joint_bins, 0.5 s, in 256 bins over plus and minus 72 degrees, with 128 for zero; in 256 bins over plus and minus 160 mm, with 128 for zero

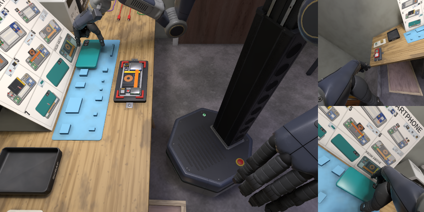R joints 50 21 -38 109 2 -90 18, 473 -343 905, 1 0 -100, 89 -46 1, 55, tips 15 -2 124, 15 92 127, 6 43 74, -10 40 66, -21 39 60. L joints -95 -66 145 125 79 -114 19, 334 358 1117, 0 0 -100, -100 0 0, 96, tips 15 12 123, 21 -106 124, 4 -106 125, -13 -107 122, -28 -104 102. Torso joints 588. Base. Camera 536 389 1420, -26 -53 -81, -89 45 -1

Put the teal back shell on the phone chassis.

127 127 128 126 127 131 129 147 128 128 128 128 128 128 128 128 128 128 128 128 128 128 128 128 128 128 128 128 128 128 255 128 128 128 128 128 128 128 128 128 128 128 128 128 128 128 128 128 128 128
